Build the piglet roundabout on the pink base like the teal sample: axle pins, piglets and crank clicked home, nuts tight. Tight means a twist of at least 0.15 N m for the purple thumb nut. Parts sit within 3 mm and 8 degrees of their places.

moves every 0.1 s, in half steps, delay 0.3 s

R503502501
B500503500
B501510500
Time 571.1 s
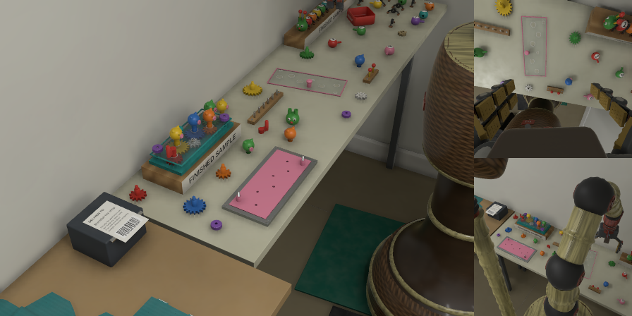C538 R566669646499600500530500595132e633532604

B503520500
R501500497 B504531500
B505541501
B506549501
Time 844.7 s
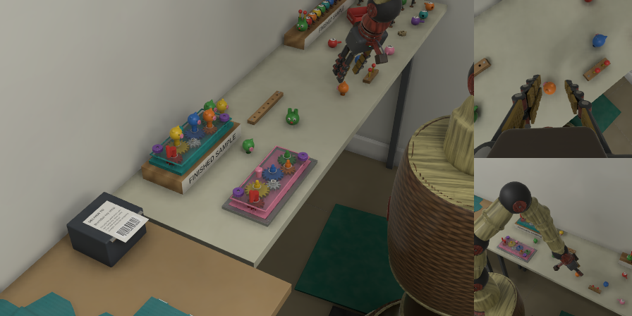C538 R572709616487592538592497539046e604556550

R510506508468488488500
R505508504473478489500
R504510502481470489500
R501510502487466492500
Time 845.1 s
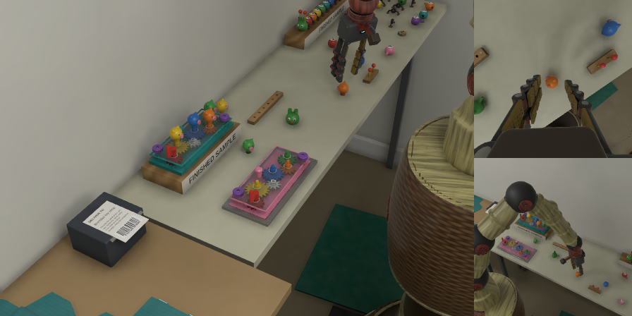C538 R571709616494599513590500543046e602558556

R500510500491464494500
R500510500493462497500
R500510500496462498500
R502510499497464499500
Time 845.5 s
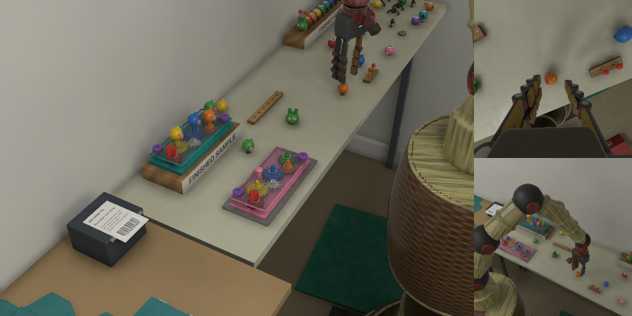C538 R571711616499600502578500563046e600561560

R502506499500476500500
R501504502
hold
hold
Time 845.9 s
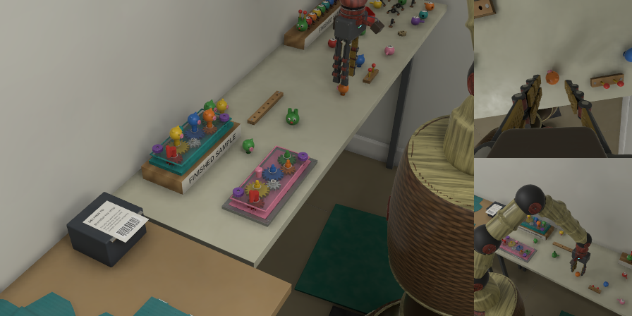C538 R570712616500600500561500579046e600563561

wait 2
R499512503498508501500
R498522504498512501500
R498534504499510498500
R501540504500504500500
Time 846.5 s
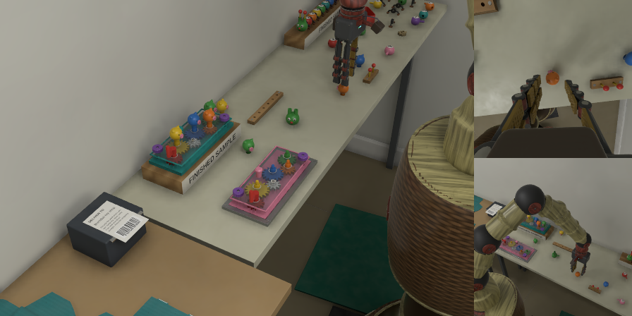C538 R570712616500600500561500580046e599563562

R501540502
R502534503
R503520501
Re469490489
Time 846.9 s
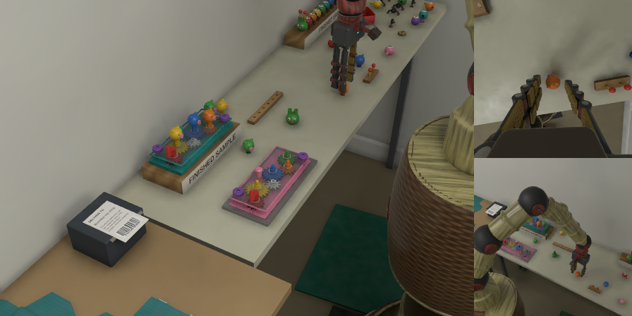C538 R570720616500600500565500576046e598567565

R501502502
R501504502500500500476
hold
hold
